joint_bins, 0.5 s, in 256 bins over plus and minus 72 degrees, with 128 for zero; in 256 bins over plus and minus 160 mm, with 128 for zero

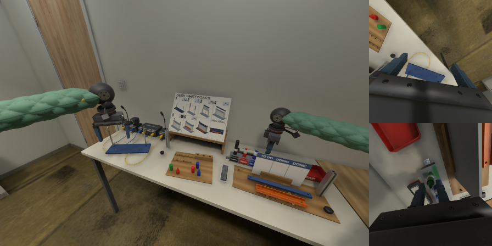R joints 83 89 -82 112 90 -91 -22, 597 -630 132, 0 0 -100, -70 72 0, 27. L joints 100 48 -87 111 -80 97 -116, 716 186 262, 0 0 -100, 0 100 0, 110. Torso joints 589. Base. Camera 150 -24 580, 88 -21 -44, -23 -97 0

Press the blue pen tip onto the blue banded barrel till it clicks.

129 121 133 134 130 122 140 63 128 128 128 128 128 128 128 255 128 128 128 128
